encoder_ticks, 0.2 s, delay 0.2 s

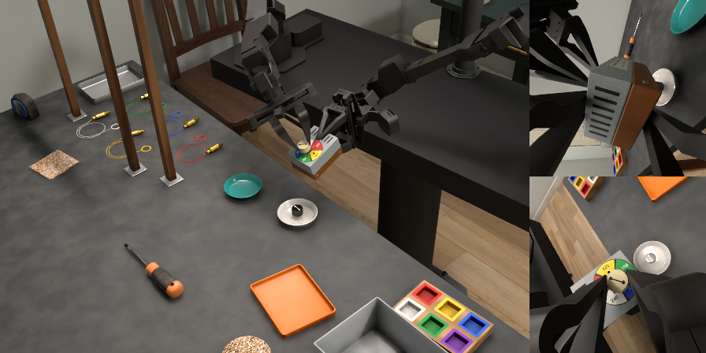R joints 44 36 63 29 62 157, 424 1 169, -5 54 -84, 84 -43 -33, 23. L joints 77 44 82 95 -78 33, 369 12 137, 97 11 -19, -20 2 -98, 51. Camera 1207 769 970, -51 -59 -63, -71 70 -7
2548,2457,2767,2375,2755,3829,23,2925,2549,2985,3132,1159,2419,51

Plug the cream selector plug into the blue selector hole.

2551,2436,2806,2374,2722,3825,19,2927,2549,2985,3126,1157,2419,47
